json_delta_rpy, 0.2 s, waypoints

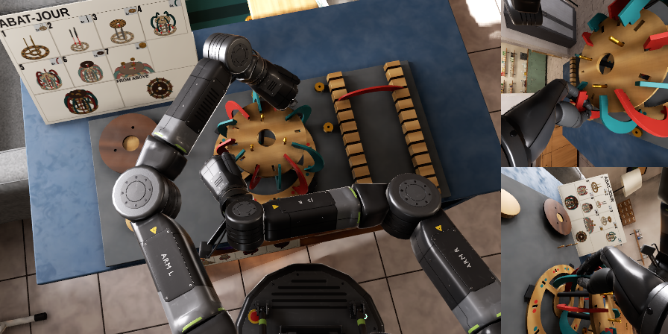R 401 251 160, 38 -20 -90, 69 71 13, 0, tips 15 40 125, 24 54 126, 6 55 125, -10 42 56, -22 41 51. L 580 132 178, 41 -19 -89, 63 77 13, 0, tips 16 -41 123, 24 -51 125, 7 -54 125, -10 -43 56, -22 -42 51. Base. Camera 138 190 1165, 27 1 -96, 0 -100 -1

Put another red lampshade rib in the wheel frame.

{"right": {"position": {"x": -1.7, "y": 3.1, "z": 5.6}, "rotation": {"roll": 3.9, "pitch": 4.7, "yaw": -0.6}, "thumb": {"thumb_x": 2.2, "thumb_y": 18.8, "thumb_z": -7.5}, "index": {"index_x": -2.5, "index_y": -8.4, "index_z": -3.1}, "middle": {"middle_x": -0.6, "middle_y": -7.7, "middle_z": -3.6}, "ring": {"ring_x": -0.3, "ring_y": 0.3, "ring_z": -0.3}, "little": {"little_x": 0.8, "little_y": -0.8, "little_z": 0.8}}, "left": {"position": {"x": 1.1, "y": -1.2, "z": 5.4}, "rotation": {"roll": -0.1, "pitch": -0.4, "yaw": 0.4}, "thumb": {"thumb_x": -1.0, "thumb_y": -14.0, "thumb_z": -6.0}, "index": {"index_x": -0.6, "index_y": 1.0, "index_z": -0.1}, "middle": {"middle_x": -2.0, "middle_y": 10.0, "middle_z": -5.0}, "ring": {"ring_x": -0.2, "ring_y": -0.2, "ring_z": -0.2}, "little": {"little_x": 0.7, "little_y": 0.8, "little_z": 0.8}}}
